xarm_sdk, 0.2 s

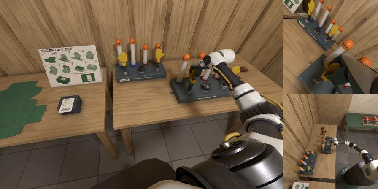R 470 -596 214, 0 0 -100, 100 -5 0, 6, tips 16 37 124, 21 60 125, 4 57 126, -12 53 122, -28 55 110. Base. Head -25 48. Camera 64 -39 721, 60 -28 -75, -42 -91 0
arm.set_servo_cartesian([470.0, -596.4, 213.6, 179.8, 0.0, 87.4])
arm.set_gripper_position(57)
arm.move_thumb(15.6, 36.9, 124.1)
arm.move_index(21.3, 60.2, 125.3)
arm.move_middle(3.8, 56.5, 125.6)
arm.move_ring(-12.3, 53.3, 121.5)
arm.move_little(-27.7, 55.5, 109.5)
base.move(0.0, 0.0, 0.0)
head.move(-24.9, 48.1)

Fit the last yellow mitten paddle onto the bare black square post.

arm.set_servo_cartesian([468.7, -596.8, 203.9, 179.9, -0.1, 87.2])
arm.set_gripper_position(0)
arm.move_thumb(13.9, 56.9, 116.1)
arm.move_index(20.6, 48.5, 121.3)
arm.move_middle(3.9, 50.1, 122.8)
arm.move_ring(-12.4, 50.0, 120.3)
arm.move_little(-27.6, 55.4, 109.5)
base.move(0.0, 0.1, 0.0)
